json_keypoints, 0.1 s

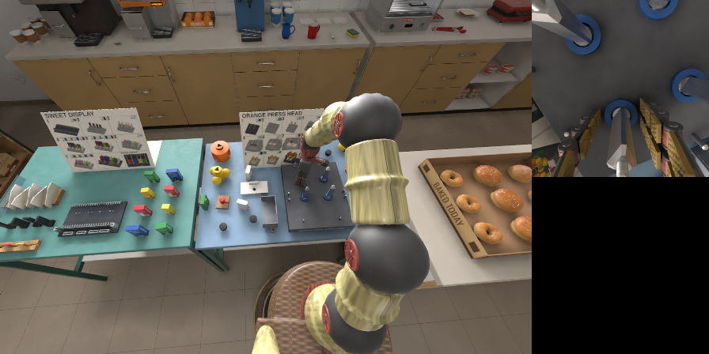R 601 47 65, 0 0 -100, -96 26 0, 57. Base. Camera 48 196 933, 53 3 -85, 6 -100 0
{"arm": {"points": [601.4, 47.1, 185.4, 638.2, 36.7, 65.3, 564.2, 56.8, 65.4]}, "base": [0.0, 0.0, 0.000]}

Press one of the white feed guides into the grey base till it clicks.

{"arm": {"points": [601.0, 47.3, 185.4, 639.7, 36.4, 65.4, 562.0, 57.5, 65.4]}}
